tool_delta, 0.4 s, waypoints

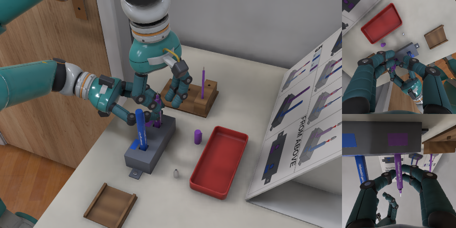R -52 557 543, 93 25 -27, 28 0 96, 7, tips 0 -13 145, 12 12 146, -12 12 146. L -27 458 471, 9 100 -2, -85 6 -53, 17, tips 0 18 145, 12 -17 147, -12 -17 146. Camera 638, -2 72 69, 100 3 0

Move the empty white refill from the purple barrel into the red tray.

R499501504500500500493t500516493i500491497m500487494 L426476516494503550499t500500500i500500500m500500500
